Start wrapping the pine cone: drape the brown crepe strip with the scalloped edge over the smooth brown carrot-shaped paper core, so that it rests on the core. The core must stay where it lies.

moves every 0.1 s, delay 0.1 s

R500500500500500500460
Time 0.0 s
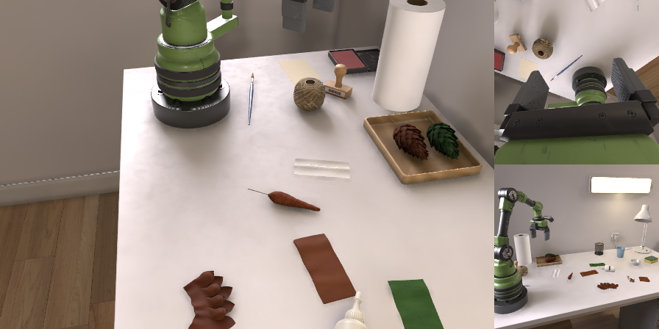C539 R527578446500600500443500418094

R497502492499498500460
R491504479497495501460
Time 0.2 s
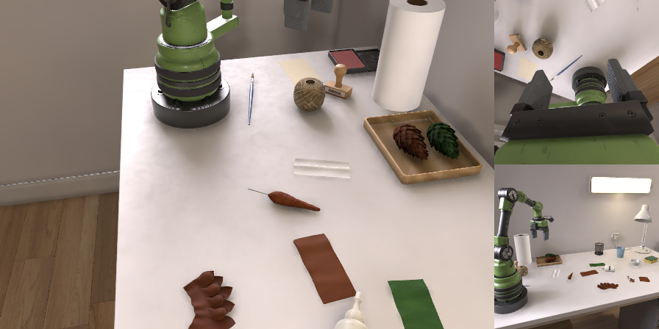C539 R527578446500600500443500418071

R485507463495493502471
R480510451493491502500
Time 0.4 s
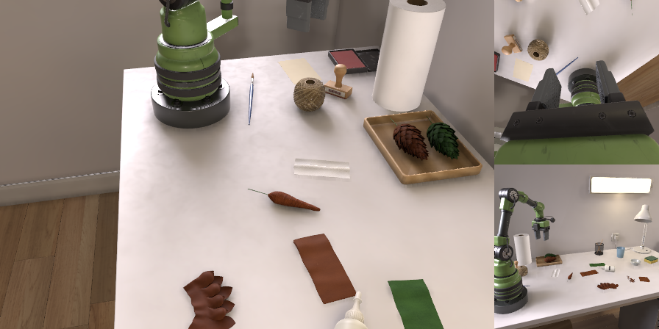C539 R525579441500600498446498416042

R476512443492490502500
R475513439492489502500
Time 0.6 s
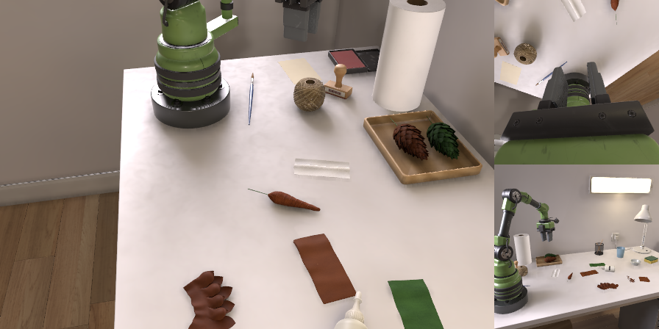C539 R521581432499600494451494413031

R474514438492489502500
R474515438492490502500
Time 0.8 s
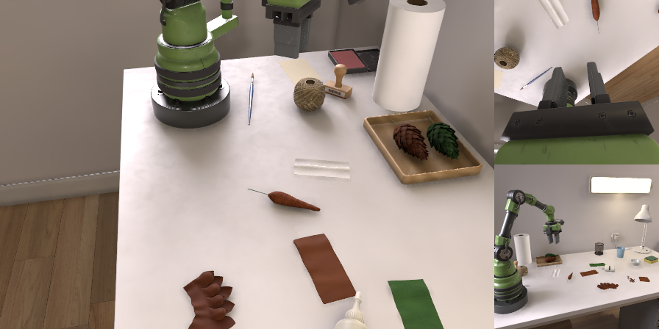C539 R517583421498599490457490410031

R474516439491490502500
R475516439491490502500
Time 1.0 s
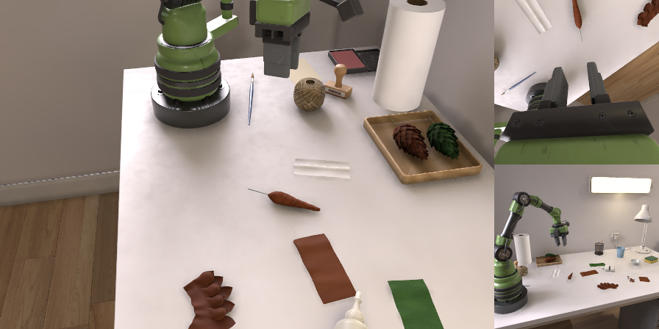C539 R512586410498599485463485408031

R475517439491489503500
R475518439491489503500
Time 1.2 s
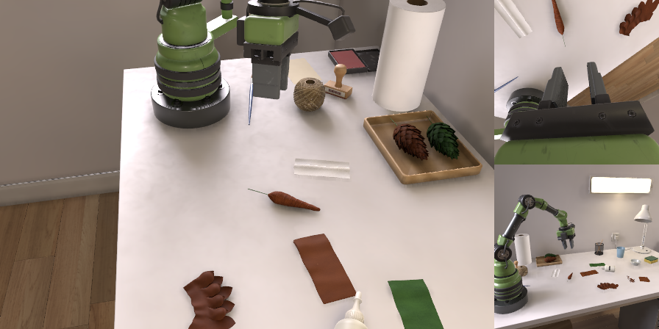C539 R508589400498598480469480407031

R476520440492489502500
R476522441492489502500
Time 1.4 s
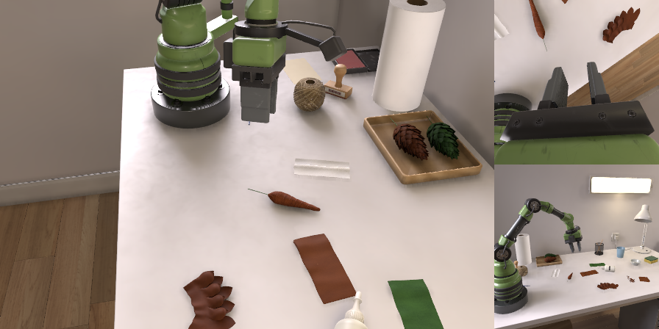C539 R503592389498597475476475406031

R476524441491490502500
R477527442491490502500
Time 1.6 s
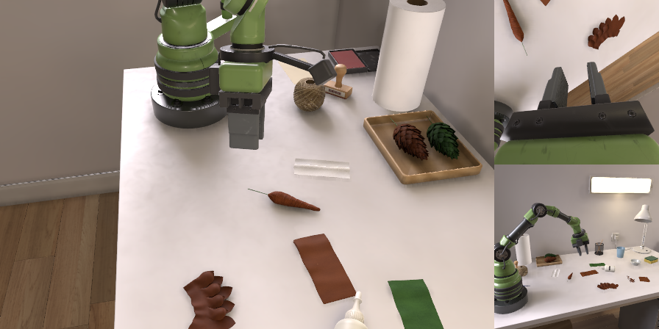C539 R499596378499596471482471406031

R478530444491490502500
R479534447492489502500
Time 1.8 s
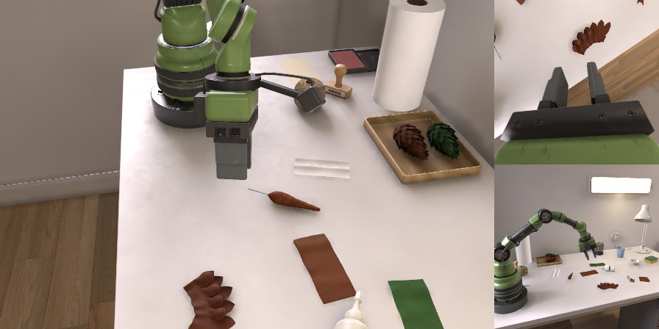C539 R495601368500594466488466407031

R481538452491489502500
R484542460491489502500
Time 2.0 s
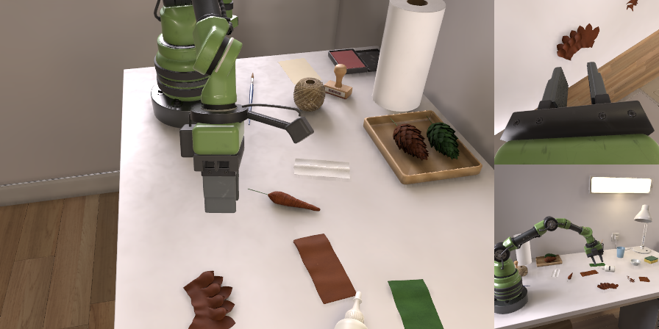C539 R491608359501593462495462408031

R489541471492490502500
R494536482493491502500
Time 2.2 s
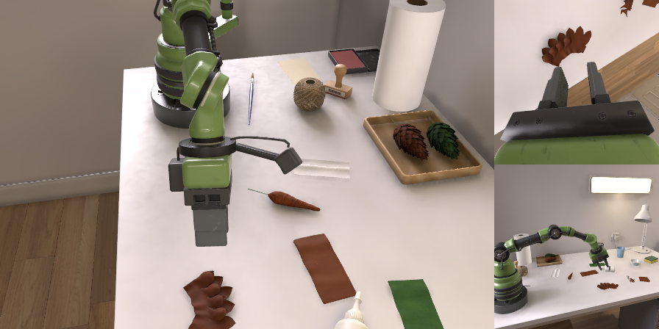C539 R488615352503590458501457410031

R498525491494494501500
R500513496
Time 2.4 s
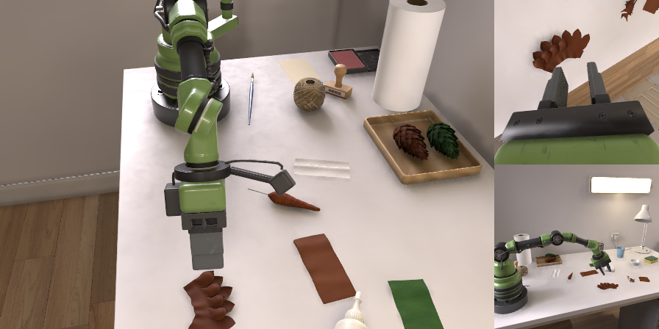C539 R487621349504589454507454411031

hold
hold
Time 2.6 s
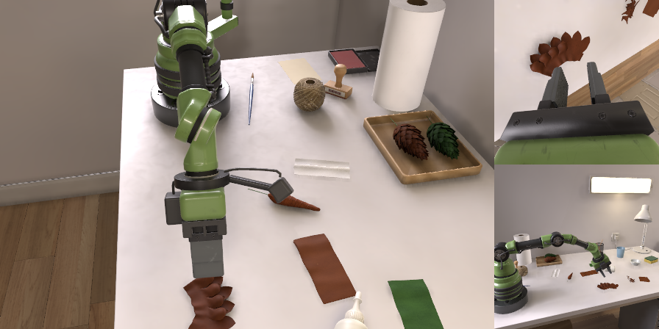C539 R487623349505588452508452413031

hold
R499520498500501500500
R497538497500503501500
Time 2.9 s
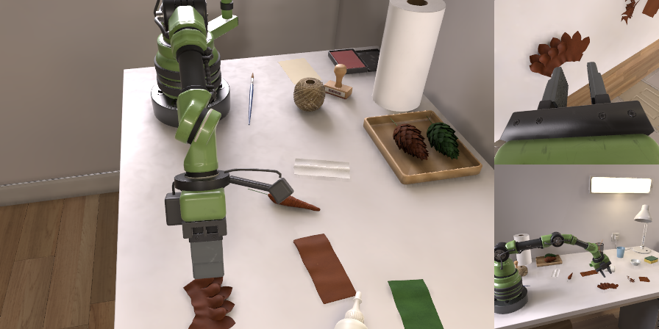C539 R487623349505588452508452413031

R497546498499504501500
R498539499499504500500
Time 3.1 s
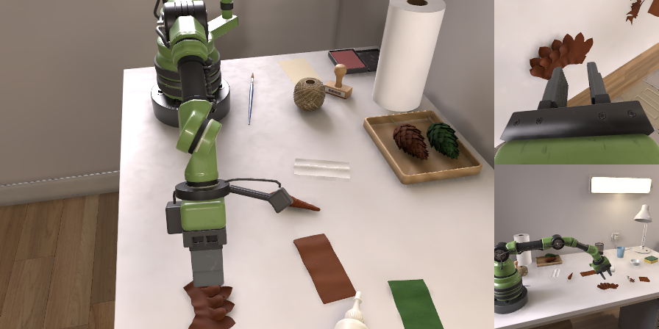C539 R487632348503588452506452412031

R500528499499503500500
R500517500
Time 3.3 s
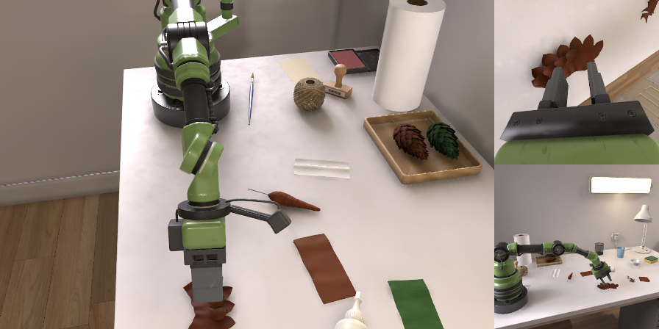C539 R486638348502587452504452413031

R500509502501500500500
R499504504503500500500
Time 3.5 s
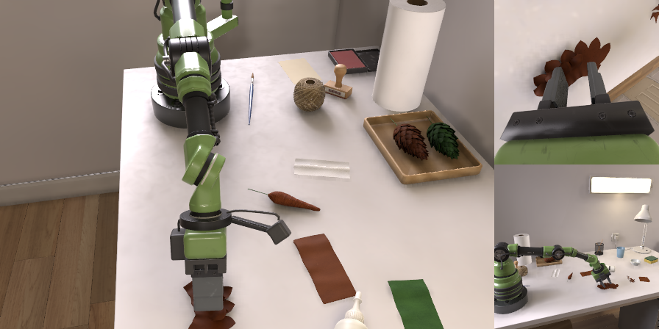C539 R486641348502587451504451413031

R498503512507500500500
R497504520512500501500
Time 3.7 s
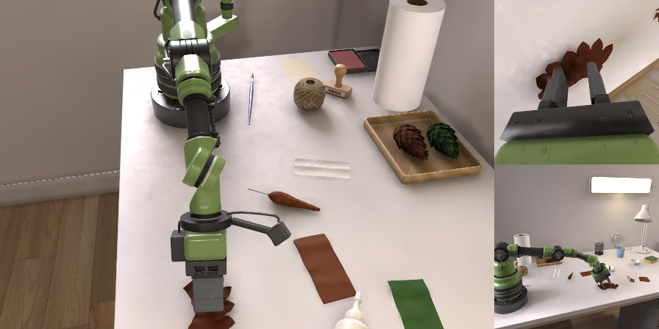C539 R486641349502588453504453412031

R496504525515500501500
R496505527516500501500
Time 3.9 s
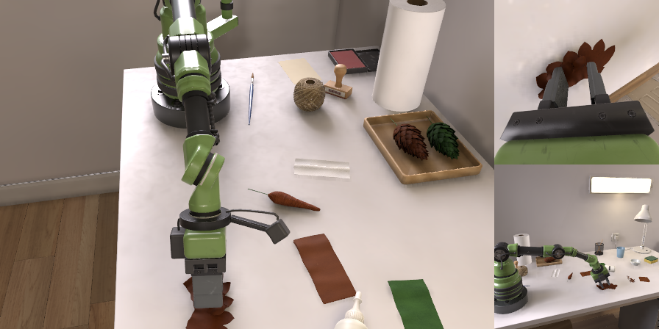C539 R486642352501591460504460409031

R496505528517500500500
R496505528517500500500
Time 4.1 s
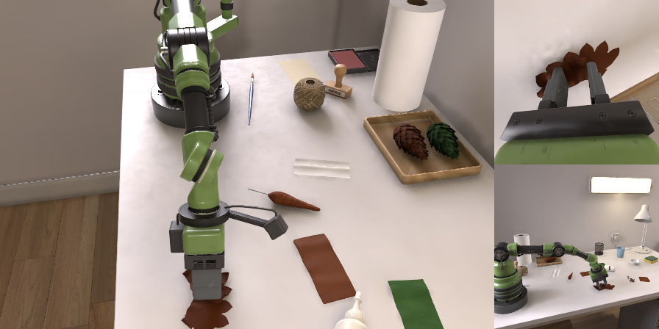C539 R485642356501594466504466406031

R496505528517500501500
R496505527516500501500
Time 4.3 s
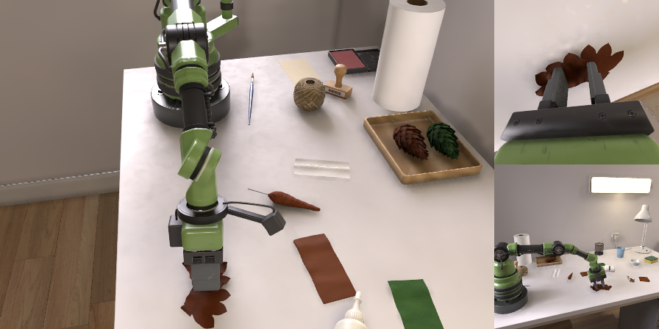C539 R485643360501597476504476403031

R496505527516500501500
R497504526516500501500
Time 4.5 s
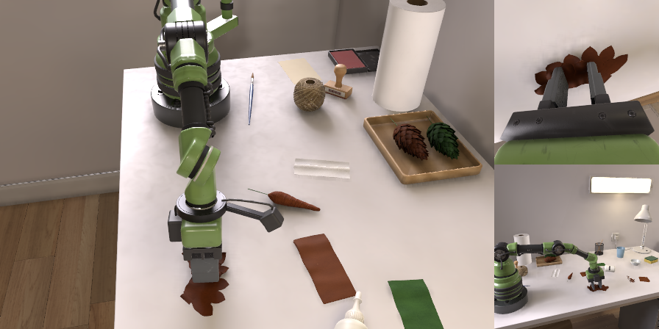C539 R484643365500599485504485401031

R498503519512500500500
R499502510506500500500
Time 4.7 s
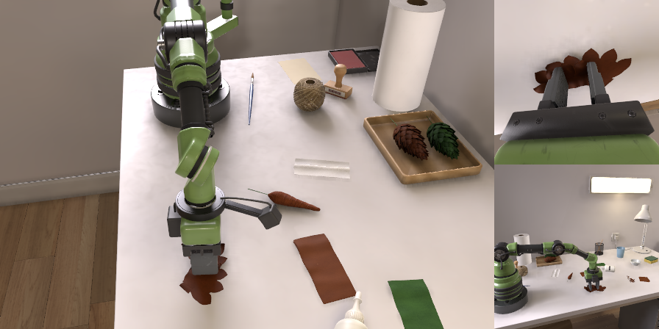C539 R483644370500600495504495400031

hold
hold
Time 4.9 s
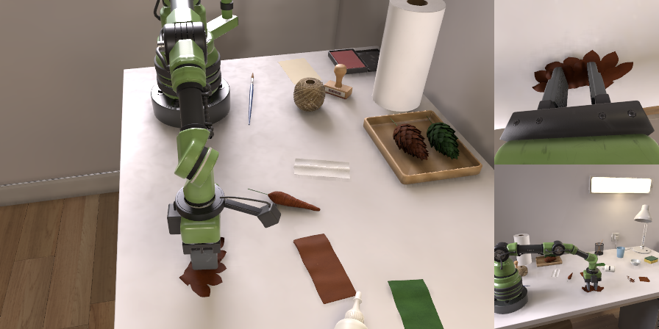C539 R483644372500600500504500400031

hold
R500501501500500500490
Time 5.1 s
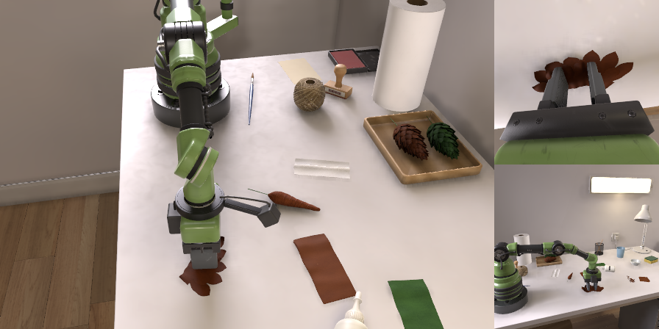C539 R483644372500600500504500400031

R500501501500500500490
R500501500500500500490
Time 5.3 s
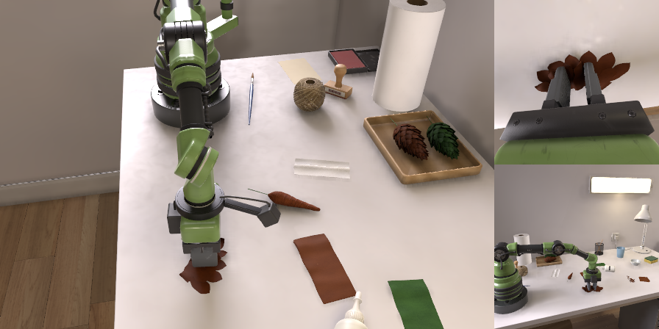C539 R483644372500600500504500400021

R500501500500500500490
R500501500500500500493
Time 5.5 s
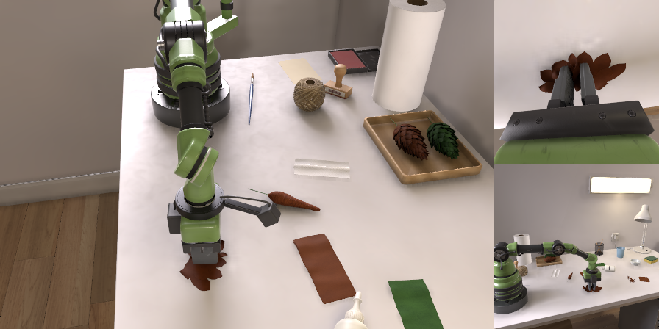C539 R483644372500600500504500400012

hold
R500501500500500500497
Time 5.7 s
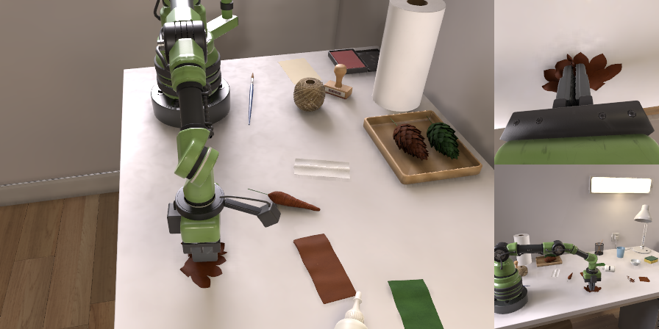C539 R483644372500600500504500400004

hold
R500499500
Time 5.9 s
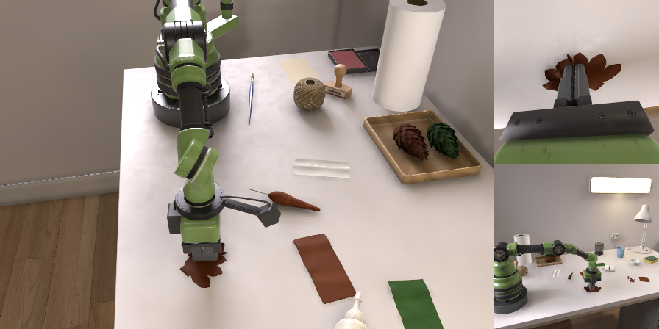C539 R483644372500600500504500400002

R500491501500503500500
R500480501500505500500
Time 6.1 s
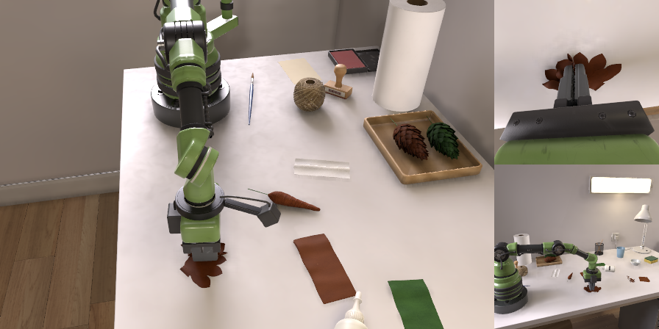C539 R483644372500600500504500400002

R504464503500508500500
R509454507500509500500
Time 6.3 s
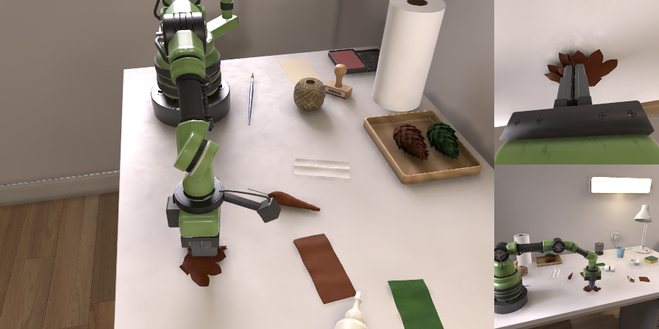C539 R483640372500600500500500400002

R520456516500510500500
R531465525501510500500
